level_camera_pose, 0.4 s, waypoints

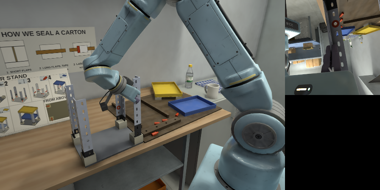R -30 272 623, 59 70 40, -59 3 81, 2. Base. Camera 480, 0 38 93, 100 1 0
R493568406559570540441503581002 B500500500

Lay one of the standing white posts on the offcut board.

R493568405558569542442499582000
